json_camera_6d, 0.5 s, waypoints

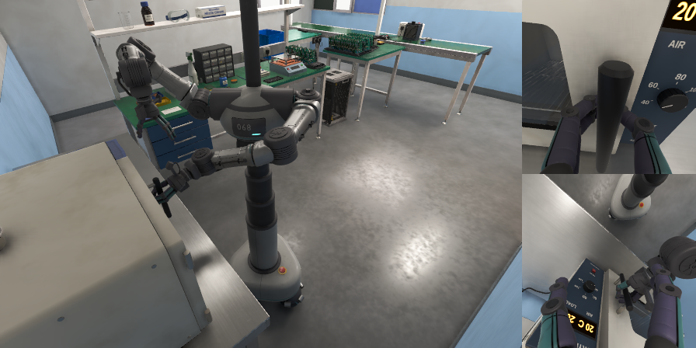R -294 -108 744, 5 79 61, 99 5 -14, 83, tips 0 -50 96, 8 49 97, -8 49 97. L -288 64 705, -74 58 -34, -64 -45 62, 0, tips 0 4 97, 8 -8 97, -8 -7 97. Camera 641, -5 -79 -61
{"right": {"position": [-0.294, -0.108, 0.744], "rotation": [0.136, -0.606, 0.784, 0.990, 0.045, -0.136], "gripper": 0.083, "thumb": [0.000, -0.050, 0.096], "index": [0.008, 0.049, 0.097], "middle": [-0.008, 0.049, 0.097]}, "left": {"position": [-0.288, 0.064, 0.705], "rotation": [-0.206, -0.680, -0.703, -0.636, -0.453, 0.625], "gripper": 0.000, "thumb": [0.000, 0.004, 0.097], "index": [0.008, -0.008, 0.097], "middle": [-0.008, -0.007, 0.097]}}

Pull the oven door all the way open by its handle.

{"right": {"position": [-0.293, -0.108, 0.744], "rotation": [0.139, -0.607, 0.783, 0.989, 0.047, -0.139], "gripper": 0.083, "thumb": [0.000, -0.050, 0.096], "index": [0.008, 0.049, 0.097], "middle": [-0.008, 0.049, 0.097]}, "left": {"position": [-0.267, 0.056, 0.714], "rotation": [-0.214, -0.684, -0.697, -0.596, -0.474, 0.648], "gripper": 0.000, "thumb": [0.000, -0.017, 0.083], "index": [0.008, 0.011, 0.088], "middle": [-0.008, 0.012, 0.088]}}
